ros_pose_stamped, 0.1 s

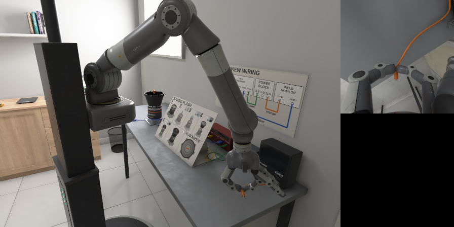R 360 -503 65, 7 -11 -99, 62 -77 13, 0, tips 0 -15 158, 30 125 157, 0 8 160, -30 126 155. Base. Camera -235 -783 579, 61 72 -33, 77 -64 1
pose: {position: {x: 0.3596, y: -0.5025, z: 0.0647}, orientation: {x: 0.942, y: 0.330, z: 0.013, w: 0.063}}
gripper: {position: 0.0003}
thumb: {thumb_x: 0.0000, thumb_y: -0.0153, thumb_z: 0.1579}
index: {index_x: 0.0303, index_y: 0.1247, index_z: 0.1568}
middle: {middle_x: 0.0000, middle_y: 0.0083, middle_z: 0.1599}
ring: {ring_x: -0.0303, ring_y: 0.1264, ring_z: 0.1552}
base: {forward: 0.0000, left: 0.0000, turn_left: 0.000}

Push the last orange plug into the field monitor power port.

pose: {position: {x: 0.3789, y: -0.4949, z: 0.0636}, orientation: {x: 0.886, y: 0.457, z: 0.030, w: 0.077}}
gripper: {position: 0.0000}
thumb: {thumb_x: 0.0000, thumb_y: -0.0126, thumb_z: 0.1563}
index: {index_x: 0.0303, index_y: 0.1246, index_z: 0.1569}
middle: {middle_x: 0.0000, middle_y: 0.0034, middle_z: 0.1574}
ring: {ring_x: -0.0303, ring_y: 0.1267, ring_z: 0.1548}
base: {forward: 0.0002, left: 0.0000, turn_left: 0.000}
